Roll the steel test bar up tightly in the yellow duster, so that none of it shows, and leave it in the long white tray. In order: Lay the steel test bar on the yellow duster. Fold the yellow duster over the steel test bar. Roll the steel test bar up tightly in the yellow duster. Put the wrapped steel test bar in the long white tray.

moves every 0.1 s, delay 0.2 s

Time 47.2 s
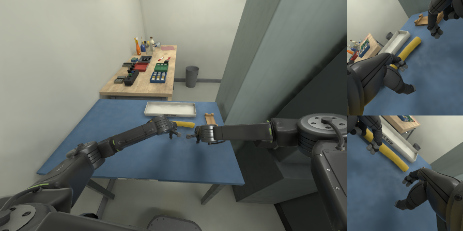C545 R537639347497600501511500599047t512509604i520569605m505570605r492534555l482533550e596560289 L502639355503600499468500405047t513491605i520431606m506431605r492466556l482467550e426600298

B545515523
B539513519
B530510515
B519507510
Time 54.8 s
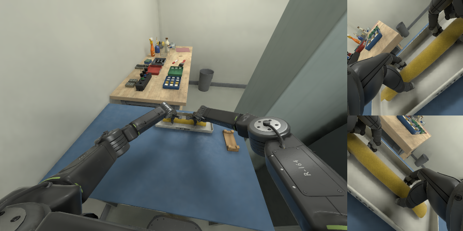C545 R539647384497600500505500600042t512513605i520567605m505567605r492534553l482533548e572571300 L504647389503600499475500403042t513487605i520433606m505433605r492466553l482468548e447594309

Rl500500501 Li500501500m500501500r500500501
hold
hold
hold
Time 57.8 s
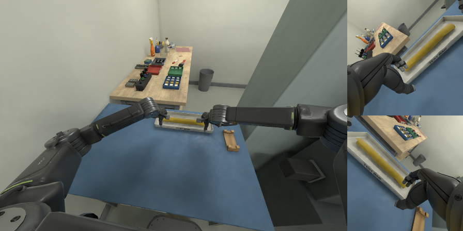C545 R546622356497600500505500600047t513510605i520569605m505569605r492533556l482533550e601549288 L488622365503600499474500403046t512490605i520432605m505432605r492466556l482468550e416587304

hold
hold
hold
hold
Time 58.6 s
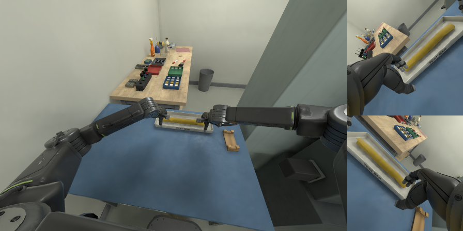C545 R546622356497600500505500600047t513510605i520569605m505569605r492533556l482533550e601549288 L488622365503600499474500403046t512490605i520432605m505432605r492466556l482468550e416587304

done
